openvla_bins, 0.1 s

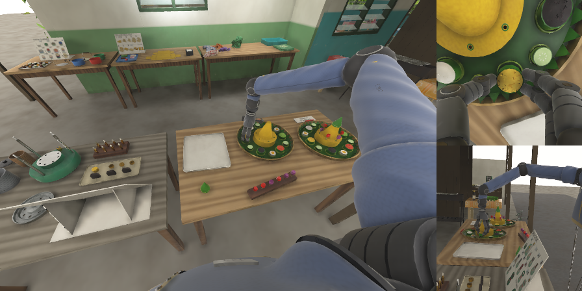R 202 -68 1047, 1 70 72, -37 67 -65, 42, tips 0 -34 176, 15 32 177, -15 31 178. Base. Camera 1549, 0 -69 -72

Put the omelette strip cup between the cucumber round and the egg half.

128 130 131 128 128 128 47 128 128 128 128 128 128 128 128 128 128 128 128
